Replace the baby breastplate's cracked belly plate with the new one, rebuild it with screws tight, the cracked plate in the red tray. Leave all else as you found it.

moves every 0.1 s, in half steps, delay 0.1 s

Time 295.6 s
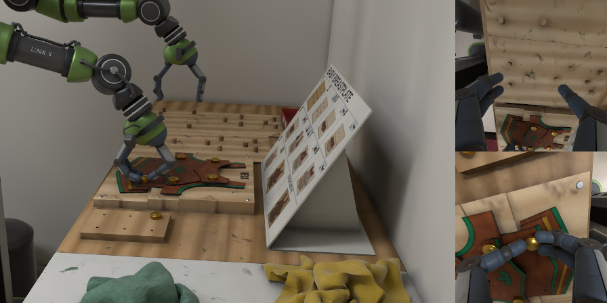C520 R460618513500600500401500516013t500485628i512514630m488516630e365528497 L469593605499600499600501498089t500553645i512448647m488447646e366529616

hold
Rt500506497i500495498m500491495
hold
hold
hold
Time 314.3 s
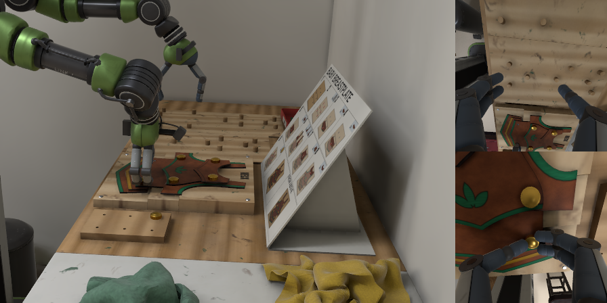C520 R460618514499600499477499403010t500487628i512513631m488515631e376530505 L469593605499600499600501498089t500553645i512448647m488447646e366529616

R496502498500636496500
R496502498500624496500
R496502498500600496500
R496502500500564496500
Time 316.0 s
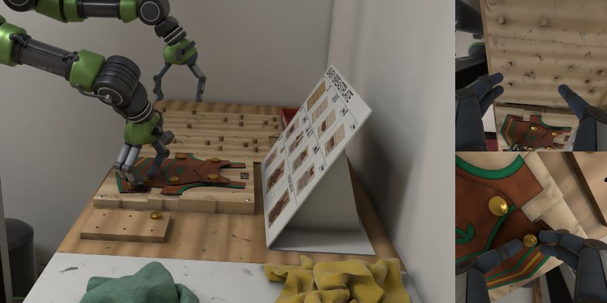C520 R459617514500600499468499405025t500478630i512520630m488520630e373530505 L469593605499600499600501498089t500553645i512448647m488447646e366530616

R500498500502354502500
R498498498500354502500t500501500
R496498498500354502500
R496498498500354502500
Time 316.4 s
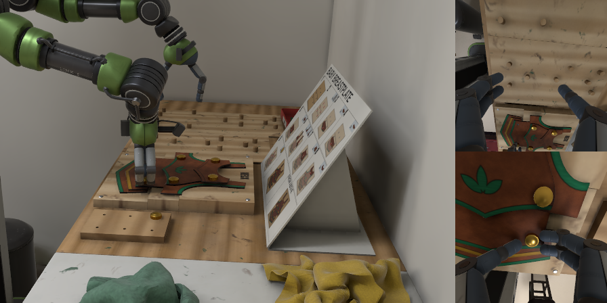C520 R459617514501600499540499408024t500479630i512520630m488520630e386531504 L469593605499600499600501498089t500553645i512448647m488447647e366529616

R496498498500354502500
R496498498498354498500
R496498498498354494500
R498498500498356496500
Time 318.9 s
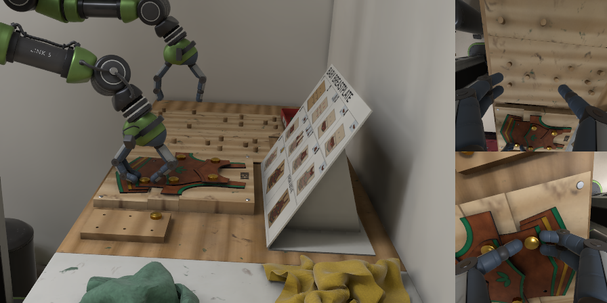C520 R459618513500600500401500516024t500479630i512520630m488520630e365528497 L469593605499600499600501498089t500553645i512448647m488447646e366529616

Rt500505500i500495500m500495500
R498500500500502500500
R498500500500506500500t500505500i500495500m500495500
R498500500500510500500t500500499i500495500m500495500
R498500500500526500500t500499500i500495500m500495500
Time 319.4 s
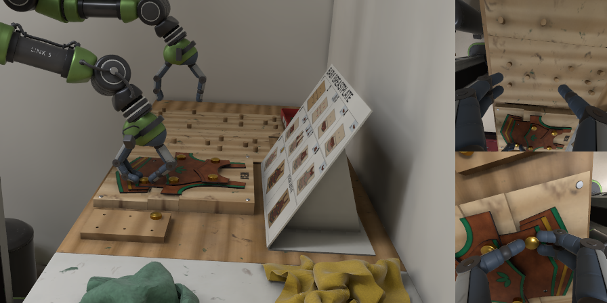C520 R459618513500600500402500518015t500483630i512514630m488515631e366528497 L469593605499600499600501498089t500553645i512448647m488447646e366529616

R498500498500546500500i500495500m500501500
R500498498500578500500i500495500m500501500
R500498498500606500500t500506497i500498498m500496498
R500498498500624500500t500511494i500495496m500491496
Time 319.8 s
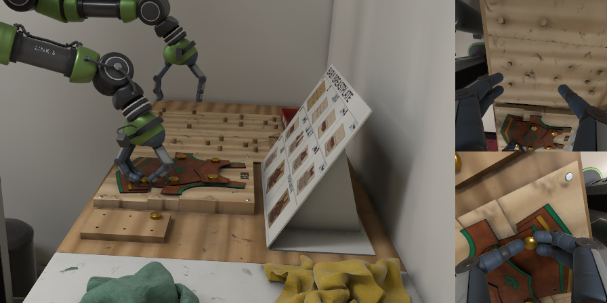C520 R459618513499600500411499545014t500481630i512511631m488515631e369529496 L469593605499600499600501498089t500553645i512448647m488447646e366529616

R500498500498634498500t500514491i500493495m500488494
R500498500498636500500t500511493
R500500500498636500500i500492495m500487493
R500500500500636500500t500510495
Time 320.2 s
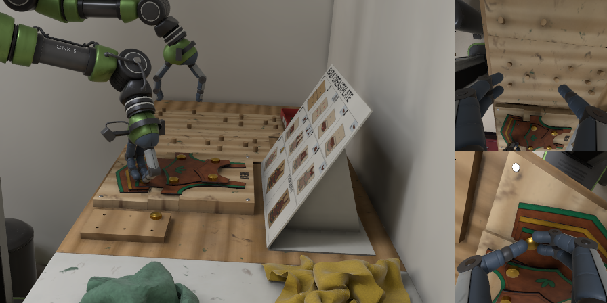C520 R459618513500600501476499597009t500486627i512510630m488515631e380531499 L469593605499600499600501498089t500553645i512448647m488447647e366529616

R500500498500636502500
R500500498500636502500
R498500498500636502500
R498500498500636502500
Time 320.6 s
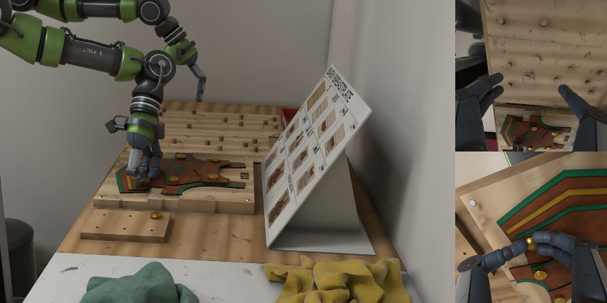C520 R459618514501600500542499591009t500487627i512510630m488515632e391531504 L469593605499600499600501498089t500553645i512448647m488447646e366529616

R498500496502636500500
R496500496504636500500
R496500496504636498500
R496500496502636500500
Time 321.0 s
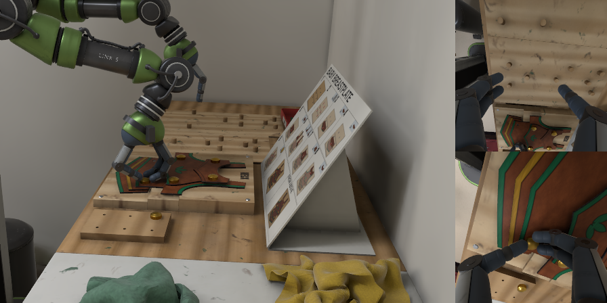C520 R459618514502600500594498535009t500487627i512510630m488515632e395531504 L469593605499600499600501498089t500553645i512448647m488447646e366529616

R496500496502636504500
R494500496502638504500
R494500496502634504500
R494500496502618502500
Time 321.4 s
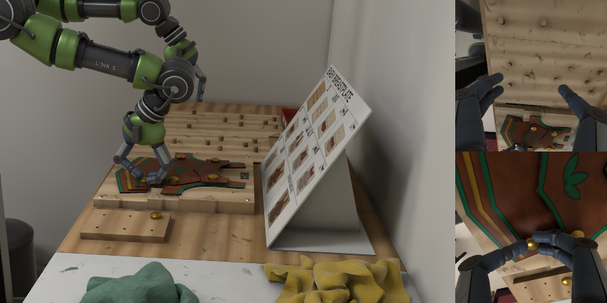C520 R460618514501600499587499451009t500487627i512510630m488515632e394531504 L469593605499600499600501498089t500553645i512448647m488447646e366529616

R494502496502598500500i500491495m500485492
R494502496502584500500
R492502498502576500500
R492502498502574500500
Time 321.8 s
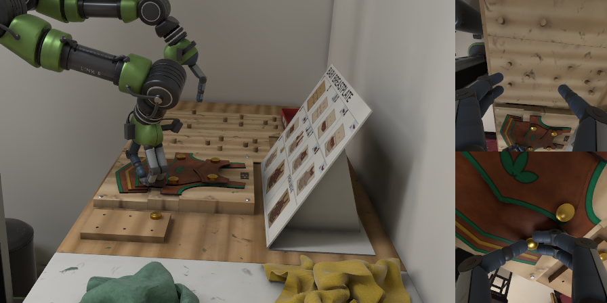C520 R460618514500600499556499417009t500487627i512510630m488515632e388531503 L469593605499600499600501498089t500553645i512448647m488447646e366529616

R492502498502574498500
R492502498502574498500
R492502498502572498500
R492502500502552500500
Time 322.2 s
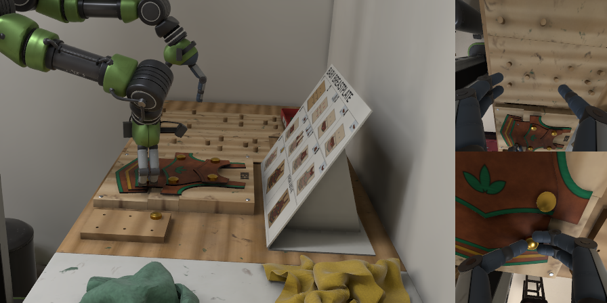C520 R460618514500600499517499402009t500487627i512510630m488515632e382531504 L469593605499600499600501498089t500553645i512448647m488447647e366529616

hold
hold
hold
hold
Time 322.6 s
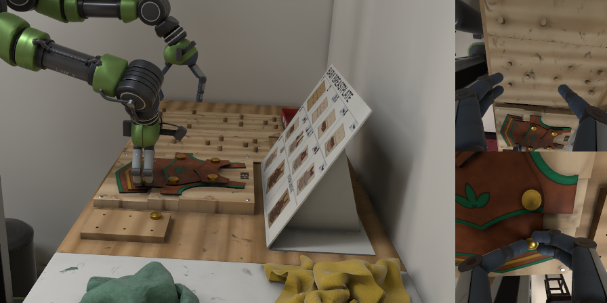C520 R460618513500600500500500400008t500487627i512509630m488515632e380531504 L469593605499600499600501498089t500553645i512448647m488447646e366529616

R498498500500500500500
hold
hold
hold
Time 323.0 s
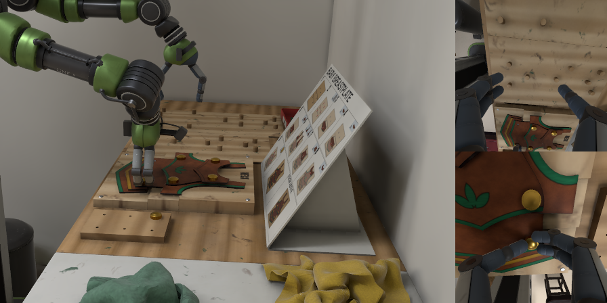C520 R460618513499600500501500400008t500487627i512509630m488515632e381531504 L469593605499600499600501498089t500553645i512448647m488447646e366529616

R498498500500500500500
hold
hold
hold
hold
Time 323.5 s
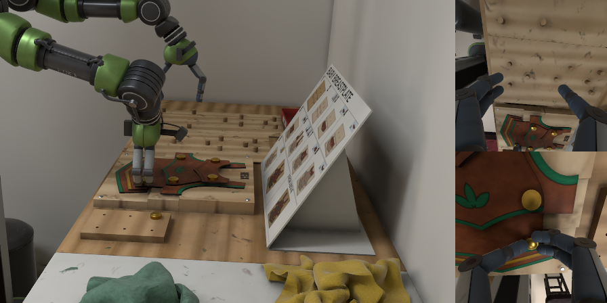C520 R460618513498600500501500400009t500486627i512510630m488515633e381531504 L469593605499600499600501498089t500553645i512448647m488447647e366529616

Rt500505498i500496498m500493497
Rt500499500i500501500m500500501
Rt500498500i500502500m500502500
Rt500497500i500503500m500503500
Rt500495500i500505500m500505499
Rt500494501i500510500m500505499
Rt500496501i500510500m500503499
Rt500498502i500506500
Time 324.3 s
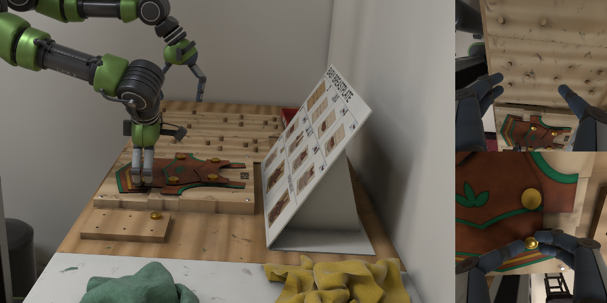C520 R460618513499600500501500400022t500480628i512518630m488520631e381531504 L469593605499600499600501498089t500553645i512448647m488447647e366529616

Rt500499501m500500499
Rt500499501
R496494500500484498500
R492488500500460496500
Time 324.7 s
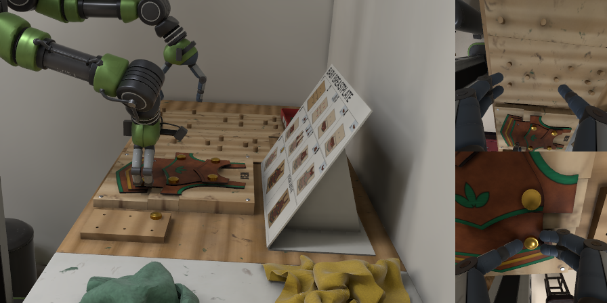C520 R460618513499600500502500400024t500479629i512520630m488520631e381531504 L469593605499600499600501498089t500553645i512448647m488447646e366529616

R492478500500426498500
R494468500500398498500
R500464494500380500500
R505468484500372500500
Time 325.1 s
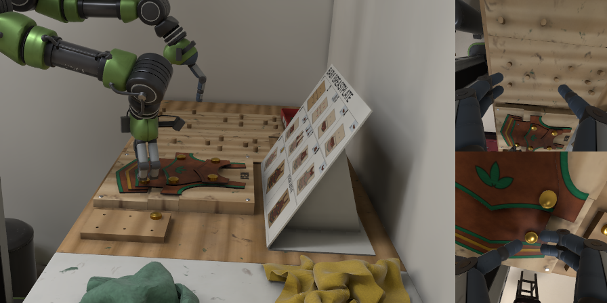C520 R459613513501600500558499419024t500479629i512520630m488520631e385531504 L469593605499600499600501498089t500553645i512448647m488447647e366529616

R508478467496370492500
R511488451491370480500
R513494441491370479500
R514498437489368485500
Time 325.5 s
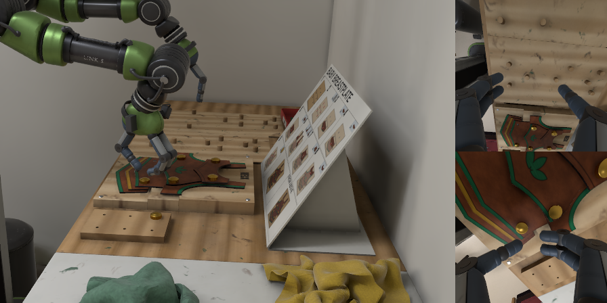C520 R462611506510599500595490471024t500479629i512520630m488520631e389531503 L469593605499600499600501498089t500553645i512448647m488447646e366529616

R518498437490368501500
R522500437489368519500
R524500436489368525500
R522500435491368519500
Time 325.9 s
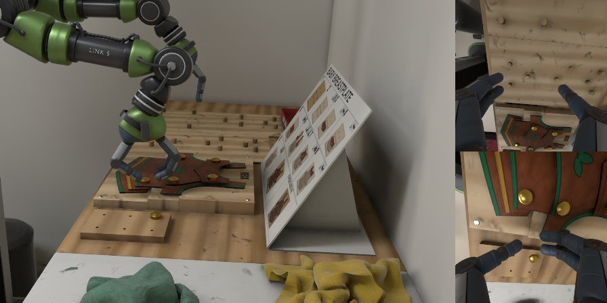C520 R465611496505600502589495545024t500479629i512520630m488520631e395531503 L469593605499600499600501498089t500553645i512448647m488447646e366529616

R520498435495368510500
R518498435496368502500
R516502437496368498500
R515510443498368498500
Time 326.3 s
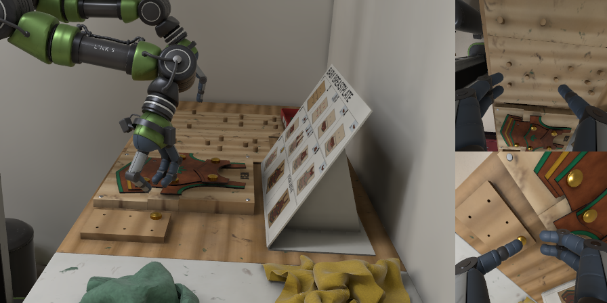C520 R469611484499600501525499597024t500479629i512520630m488520631e391531503 L469593605499600499600501498089t500553645i512448647m488447646e366529616

R512528457498372498500
R508548473498380498500
R503558490498392496500
R502554498500404496500
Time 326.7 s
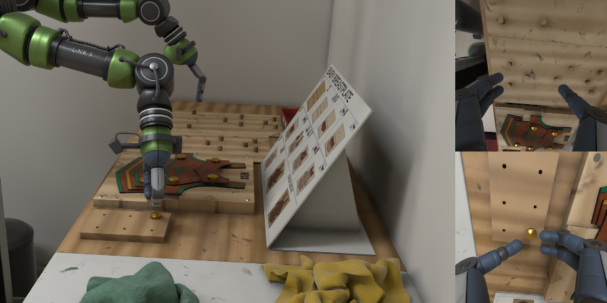C520 R470617479498600500465499594024t500479629i512520630m488520631e384531504 L469593605499600499600501498089t500553645i512448647m488447646e366530616

R498542502502418496500
R498530502502430496500
R498518500500448496500
hold
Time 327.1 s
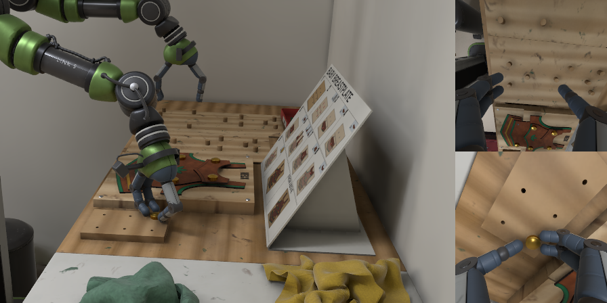C520 R470622479500600499427500569022t500480628i512520630m488520630e381531505 L469593605499600499600501498089t500553645i512448647m488447646e366529616

R498510502t500498502
hold
Rt500497503i500500501
hold
Rt500502503i500496501m500496501
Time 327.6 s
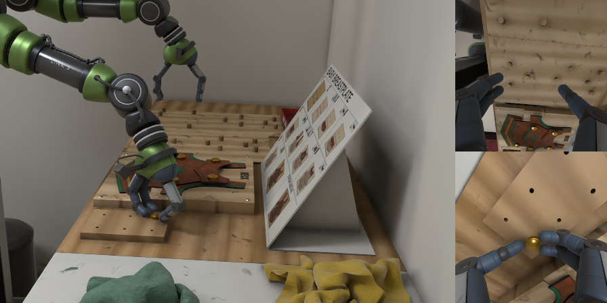C520 R470622479501600499425501567022t500481628i512520630m488520630e380531505 L469593605499600499600501498089t500553645i512448647m488447646e366529616

R496510504t500503502
R496510506502500502500i500495500m500495500
Rt500502499i500498499m500498499
Rt500508495i500494496m500493496
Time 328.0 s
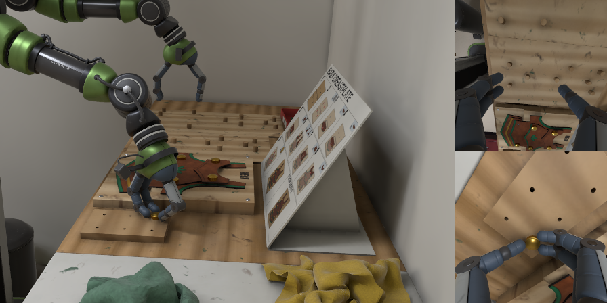C520 R470622479501600499425501566016t500483628i512516630m488516630e380531505 L469593605499600499600501498089t500553645i512448647m488447646e366529616

Rt500512492i500491495m500491495
Rt500512493m500491496
Rt500512493i500491496m500490496
hold
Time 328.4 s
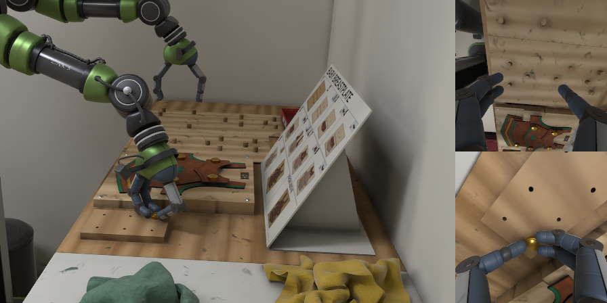C520 R470623480500600500425500566012t500486625i512514629m488516629e380531505 L469593605499600499600501498089t500553645i512448647m488447646e366530616

Rt500513494i500490495m500488495
R496506502
R496504502
R496500502
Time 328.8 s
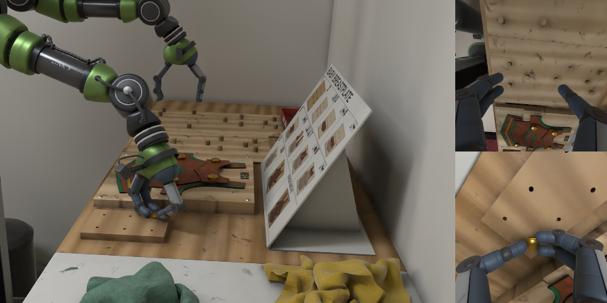C520 R470622479500600500425500566012t500486626i512515629m488516629e380531505 L469593605499600499600501498089t500553645i512448647m488447646e366529616

R496494502t500511495
R496488502
R496478502t500508497m500488494
R498470502t500506498i500491494m500489493
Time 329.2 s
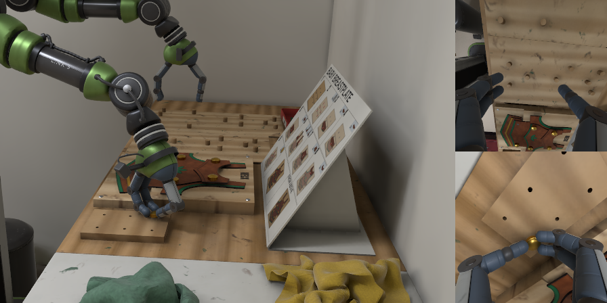C520 R470620480500600500425500566011t500488625i512515630m488516631e379530505 L469593605499600499600501498089t500553645i512448647m488447647e366530616

R498466502t500504499i500492495m500491494
R496466506500498500500t500503500
R495466520500492500500t500502500i500493496
R494468538500484500500i500494496m500492495
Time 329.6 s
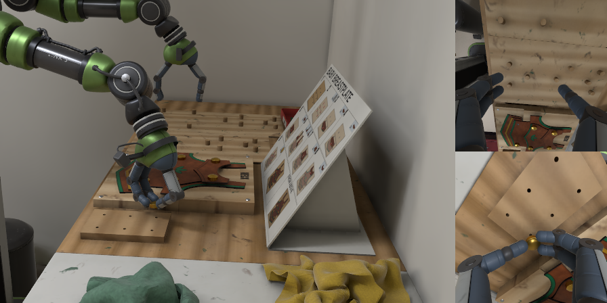C520 R470615481500600500424500565012t500486627i512515630m488516630e376530506 L469593605499600499600501498089t500553645i512448647m488447646e366530616

R490472565502474500500
R485476583502466500500i500495497m500494496
R484482597500460500500
R482488605500456500500i500496497
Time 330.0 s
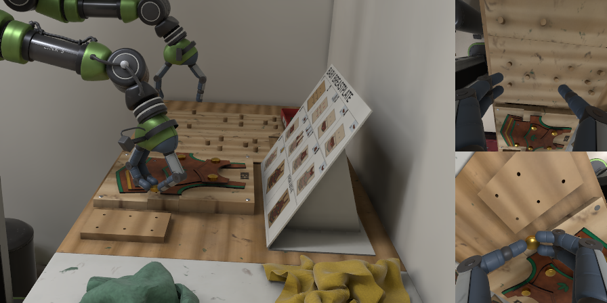C520 R468611495500600499413500549012t500485627i512515630m488516630e371529504 L469593605499600499600501498089t500553645i512448647m488447646e366529616

R482494607502456500500
R482498607502454500500
R482500607502454500500
R484500609502454500500
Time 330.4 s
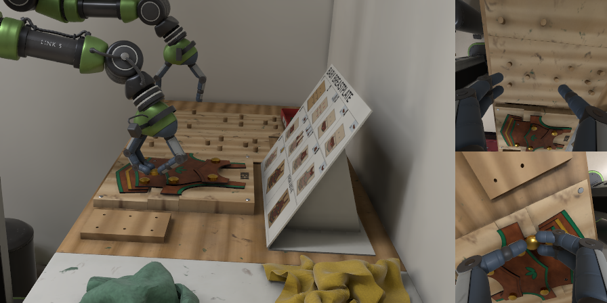C520 R466611511500600499404500527013t500485627i512515630m488516630e368528499 L469593605499600499600501498089t500553645i512448647m488447647e366529616

R482500609502456500500
R482500609502456500500
R482500607502456500500
R484500607502456500500
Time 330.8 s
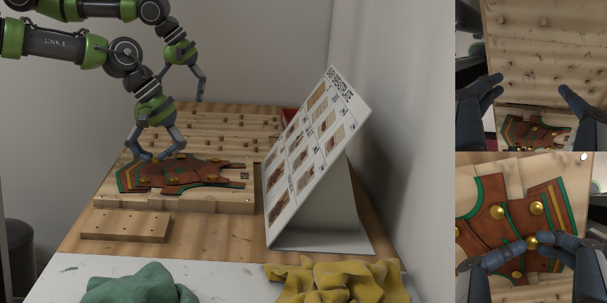C520 R463611529500600499400500502013t500485627i512515630m488516630e371529494 L469593605499600499600501498089t500553645i512448647m488447646e366529616

R486502599502458500500
R487508587502464500500
R490514565502472502500
R493518545502482502500
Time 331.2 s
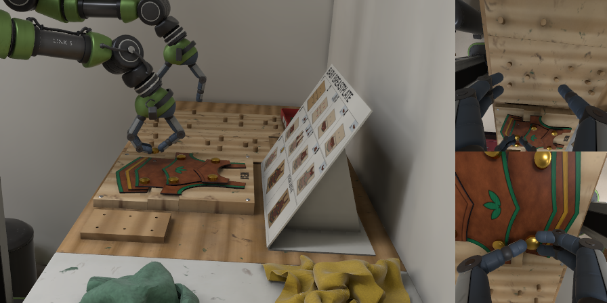C520 R461612544500600499402500480013t500485627i512515630m488516630e376530494 L469593605499600499600501498089t500553645i512448647m488447647e366529616

R495522522
R497524510
R498524502
R498520500
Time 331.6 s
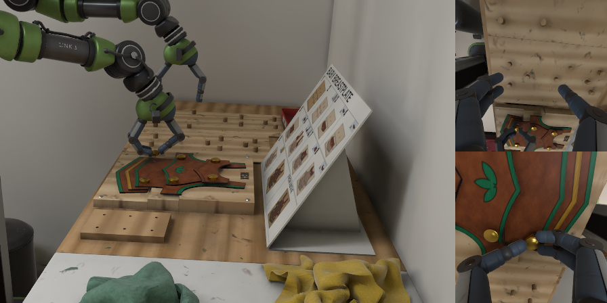C520 R461616547499600500403499476013t500485627i512515630m488516630e378530495 L469593605499600499600501498089t500553645i512448647m488447646e366529616

R498516498i500495497m500493496
R498510498
hold
hold
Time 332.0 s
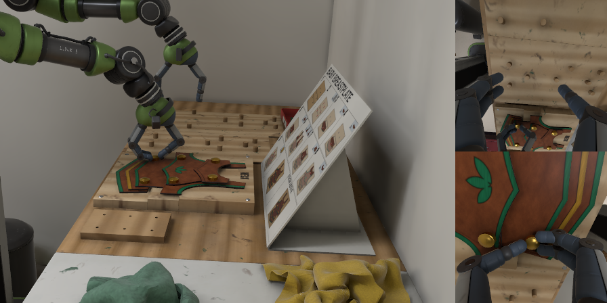C520 R460618547499600500403499476013t500485628i512515629m488515630e379530495 L469593605499600499600501498089t500553645i512448647m488447647e366529616

R500500500500502498500
R500500500500518498500
R500500500500542500500
R498500500500578500500
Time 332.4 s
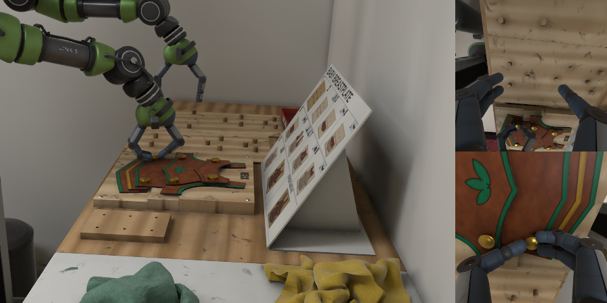C520 R460618547500600500401500485013t500485628i512514629m488515630e379530495 L469593605499600499600501498089t500553645i512448647m488447646e366529616

R500500500500608500500
R500500500500632500500
R500500498498642498500
R500500498498646498500t500506498m500493496
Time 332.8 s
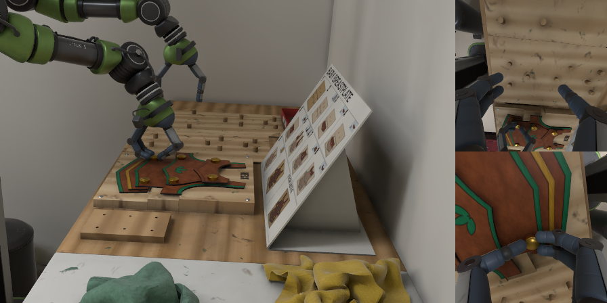C520 R460618546499600501419499559013t500485628i512514629m488515630e386531500 L469593605499600499600501498089t500553645i512448647m488447646e366529616

R498500500498648500500
R498500500498648500500
R498500500498648502500
R498500500498646502500
